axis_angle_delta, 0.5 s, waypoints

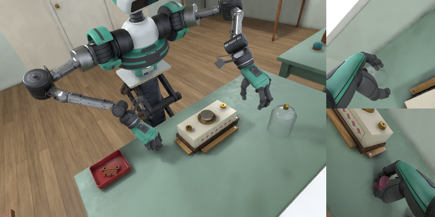R 437 -240 15, -1 -1 -100, 90 43 -1, 16, tips 16 30 125, 24 61 125, 7 61 125, -10 41 64, -21 39 58. L 637 116 164, 2 1 -100, -100 0 -2, 57, tips 15 -10 124, 24 -83 125, 7 -83 125, -10 -40 66, -21 -39 59. Base. Camera 966 -426 674, -68 35 -64, 56 81 -16

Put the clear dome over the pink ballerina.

right position: 1.1 -1.0 5.9; rotation: 0.00 0.00 -1.00 10.0; gripper: 0.0; thumb: 0.1 1.4 -0.4; index: -0.1 -0.8 -0.2; middle: -0.1 -0.9 -0.3; ring: 0.0 0.0 -0.4; little: 0.1 0.0 -0.4
left position: 7.2 7.7 1.1; rotation: -0.24 0.97 0.01 0.8; thumb: 0.0 0.0 0.0; index: 0.0 0.0 0.0; middle: 0.0 0.0 0.0; ring: 0.0 0.0 0.0; little: 0.0 0.0 0.0
base: 0.0 0.0 0.0
